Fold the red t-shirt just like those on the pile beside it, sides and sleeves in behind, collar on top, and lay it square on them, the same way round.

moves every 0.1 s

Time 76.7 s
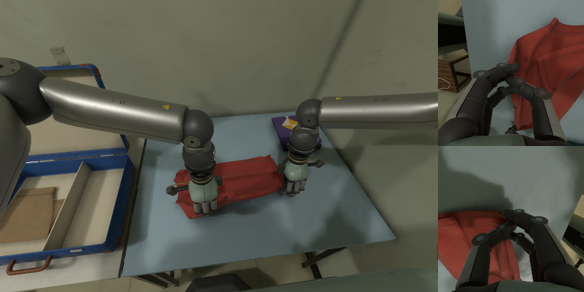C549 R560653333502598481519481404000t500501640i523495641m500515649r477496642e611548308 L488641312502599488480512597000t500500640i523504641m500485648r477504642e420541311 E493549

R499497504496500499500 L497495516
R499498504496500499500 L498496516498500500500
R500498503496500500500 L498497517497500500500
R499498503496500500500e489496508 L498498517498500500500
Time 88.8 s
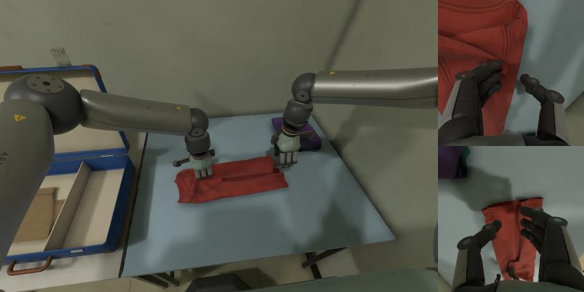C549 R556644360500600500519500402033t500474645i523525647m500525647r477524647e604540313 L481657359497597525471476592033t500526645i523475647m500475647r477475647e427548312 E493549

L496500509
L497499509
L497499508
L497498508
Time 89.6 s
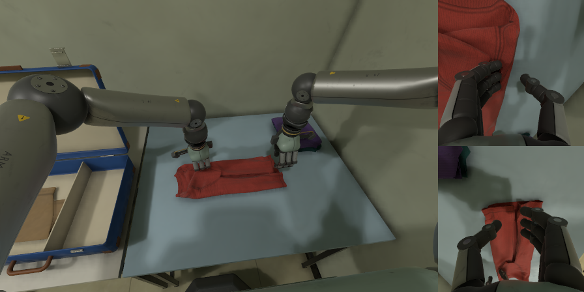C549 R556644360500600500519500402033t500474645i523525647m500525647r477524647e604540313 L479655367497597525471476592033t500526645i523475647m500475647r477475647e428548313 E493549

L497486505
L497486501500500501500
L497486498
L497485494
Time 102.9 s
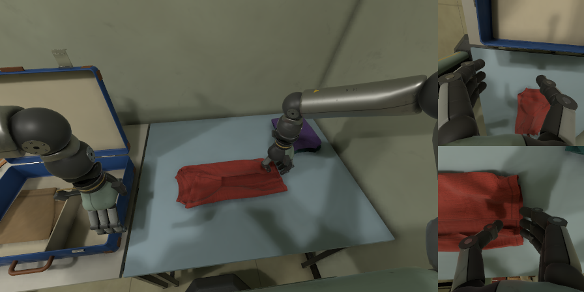C549 R554657357502600500598498517028t500476645i523524647m500523646r477523646e600544316 L427630303500600498487502599091t500556645i523447647m500446647r477446647e368530271 E493549

R501506499t500499500i500499500 L492496492
R501506499 L493496492
R500506499 L493496492
R500506499 L493497492
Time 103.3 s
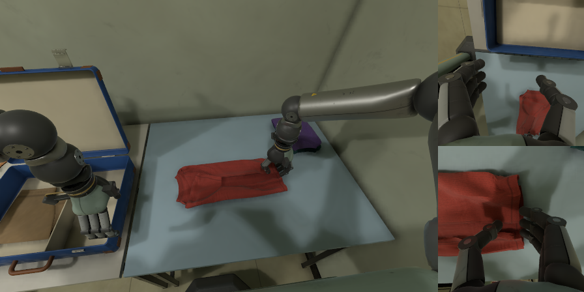C549 R554660357502600500598498517029t500476645i523523646m500523646r477523647e599546317 L423628300500600498487502599091t500556645i523447647m500446647r477446647e365531266 E493549

R500506499 L494497493
R500505499 L495497494
R501503499 L496497495
R501501499
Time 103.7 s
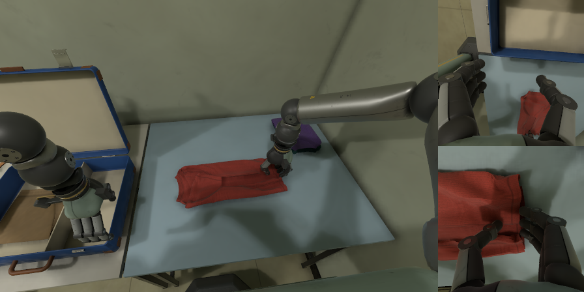C549 R554662357502600500598498517029t500476645i523523646m500523646r477523647e599547317 L421628298500600498487502599091t500556645i523447647m500446647r477446647e363532262 E493549

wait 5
R501499499t500499500
hold
hold
hold
R500500499500500501500
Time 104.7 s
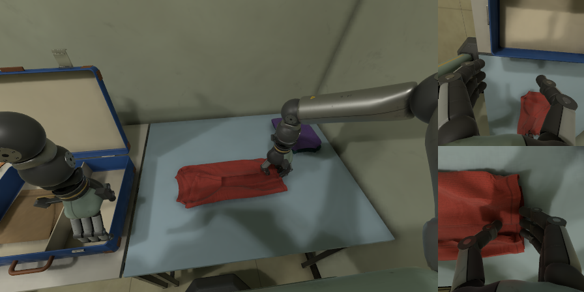C549 R554662357502600500598498517030t500475645i523523646m500523646r477523647e599547317 L421628298500600498487502599091t500556645i523447647m500446647r477446647e363532262 E493549

R499501499
R499502499500500501500 L501499499
R499502499500500501500
R500501499500500501500t500500501
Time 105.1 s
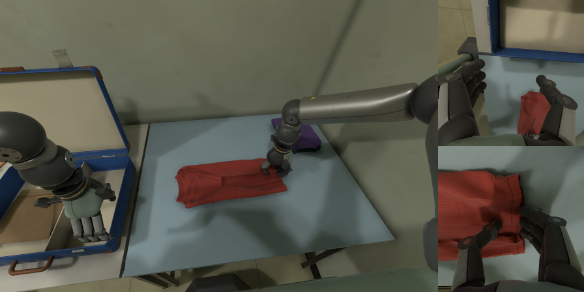C549 R554663357501600500598499517029t500476644i523523646m500523646r477523647e599548317 L421628298500600498487502599091t500556645i523447647m500446647r477446647e363532263 E493549

R500501499
Rm500501500
hold
Rt500501500i500499500m500499500r500498500
Rt500503499
R499501499t500506498i500497499m500497499r500497499
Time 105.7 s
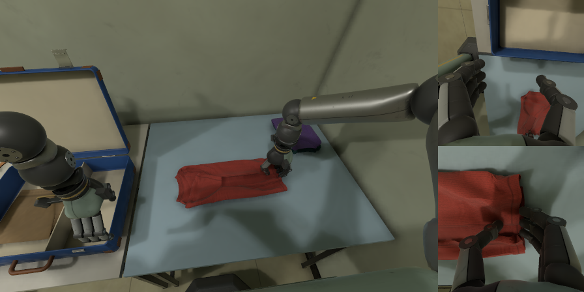C549 R554663357500600500598500517027t500477644i523522646m500522646r477522647e600548317 L421628298500600498487502599091t500556645i523447647m500446647r477446647e363532263 E493549

Rt500507498i500497499r500497499
R500501499t500505499m500498500
Rt500504499i500498500m500498500r500498500
Rt500507498i500496499m500496499r500496499
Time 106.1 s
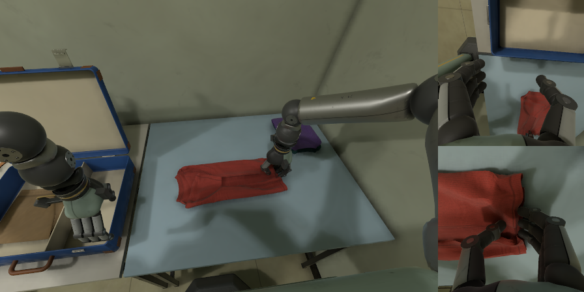C549 R554663357500600500598500517019t500483643i523520646m500520646r477520646e599548317 L421628298500600498487502599091t500556645i523447647m500446647r477446647e363532263 E493549

R499501499t500508497i500495499m500495499r500495499
Rt500509497i500494499m500494499r500494499
hold
Rt500506499i500496500m500496500r500496500
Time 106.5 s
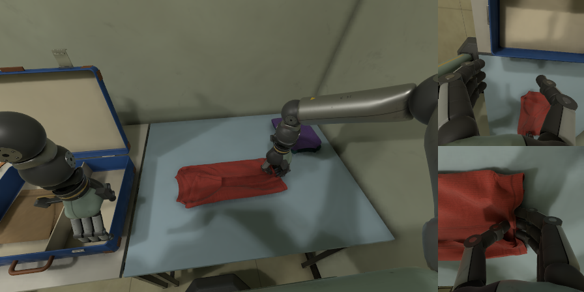C549 R553663357500600500598500517007t500490641i523514645m500515645r477514645e599548317 L421628298500600498487502599091t500556645i523447647m500446647r477446647e363532262 E493549

R499500498i500497500r500497500
Rt500505499i500497500m500496500r500497500
R499500499i500497500m500495500r500497500
Rt500506498i500496499m500494499r500497499
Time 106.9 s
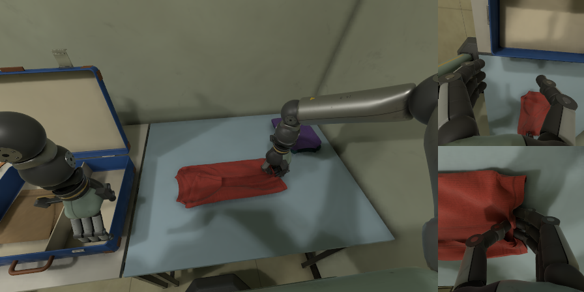C549 R553663357500600500599500517005t500492641i523512645m500514646r477511645e599548317 L421628298500600498487502599091t500556645i523447647m500446647r477446647e363532263 E493549

R499501499i500496499r500497499
R499501499t500507497i500495499m500493498r500496499
Rt500507497m500493498r500496499
R499501499t500509496i500494499m500491498r500495499
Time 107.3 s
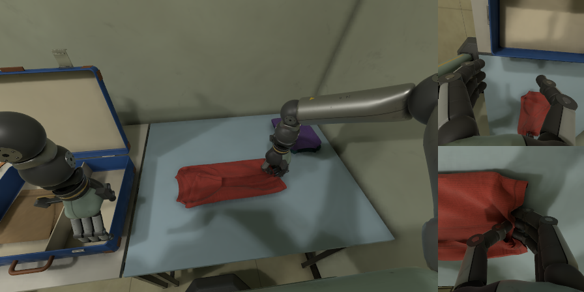C549 R553663357501600500599499517002t500494641i523509645m500514646r477508644e599548318 L421628298500600498487502599091t500556645i523447647m500446647r477446647e363532263 E493549

R498501499t500512494i500493497m500489496r500494498
Rt500513494i500493497m500488496r500494498
Rt500514493i500493497m500487495r500495498
R499501498r500496498
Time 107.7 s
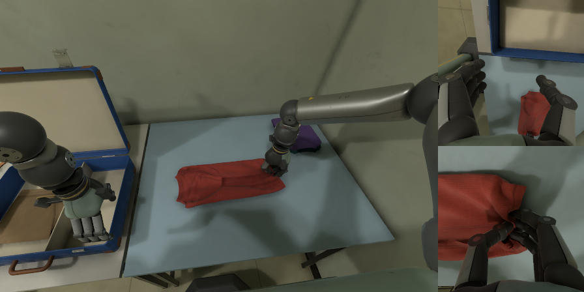C549 R552663357501600500599499517001t500496641i523506643m500514646r477504643e598548318 L421628298500600498487502599091t500556645i523447647m500446647r477446647e363532263 E493549

Rm500486495r500496499
hold
Rt500513493m500485495
Ri500495498
hold
Rm500484495
Rt500514492i500495498r500498499
hold
R500502499
Ri500495498
R500500499
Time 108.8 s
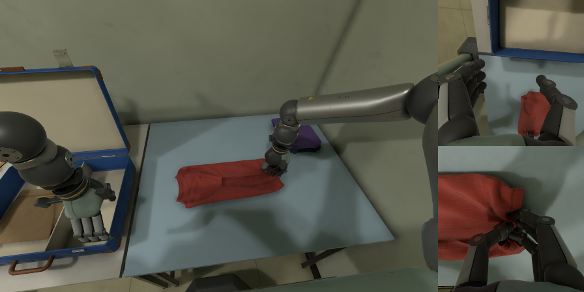C549 R552663357501600500599499517001t500497641i523505643m500515647r477500642e598548318 L421628298500600498487502599091t500556645i523447647m500446647r477446647e363532263 E493549

R499497499
R498493499
R498490499m500483494
R498488498t500513493i500495499
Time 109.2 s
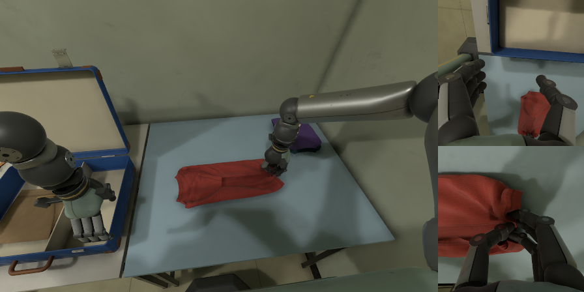C549 R551661357500600500598500517000t500498640i523504643m500515647r477500642e599547317 L421628298500600498487502599091t500556645i523447647m500446647r477446647e363532262 E493549

R498487498r500499500
R498487499i500495498
R499488499t500513493i500495498m500482493r500498500
R499488499i500495498
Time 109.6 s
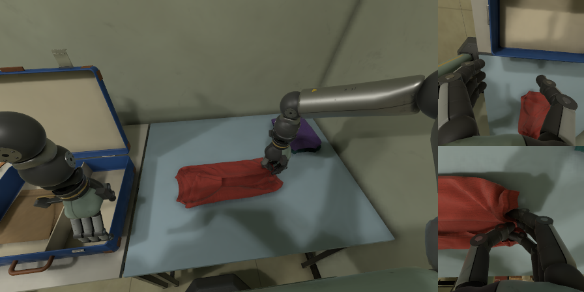C549 R550655357500600500598500517000t500498641i523503643m500516648r477499642e599544317 L421627298500600498487502599091t500556645i523447647m500446647r477446647e363532262 E493549

R498488499m500481493
R498489499t500514492i500495498
R499490499
R499492499i500495498r500499500
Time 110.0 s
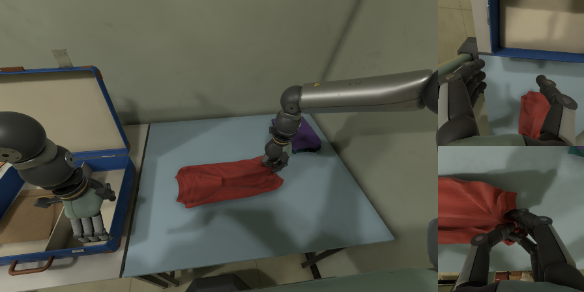C549 R550651357500600500598500517000t500499641i523501643m500516648r477498642e600541316 L421628298500600498487502599091t500556645i523447647m500446647r477446647e363532262 E493549

Rm500480493
hold
hold
Ri500496498m500480492r500499499
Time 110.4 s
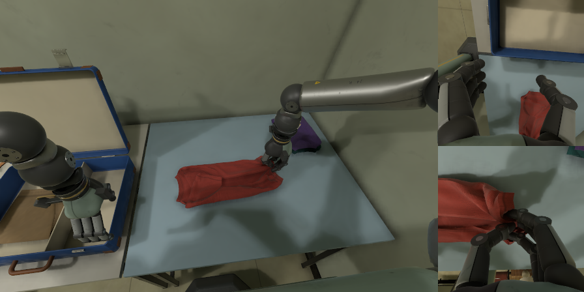C549 R549650357500600500598500517000t500499641i523500643m500516649r477497642e600541316 L421628298500600498487502599091t500556645i523447647m500446647r477446647e363532262 E493549

hold
Rt500514492
hold
hold
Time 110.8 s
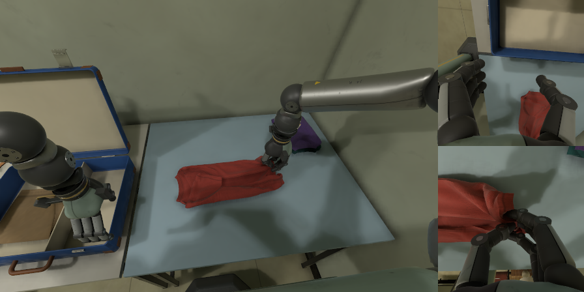C549 R549650357500600500598500517000t500499641i523500643m500516649r477496641e600541316 L421628298500600498487502599091t500556645i523447647m500446647r477446647e363532262 E493549

Rm500479492
Ri500496498
hold
hold
Rt500514491
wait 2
R498495498
R495490498
R492486498500500499500
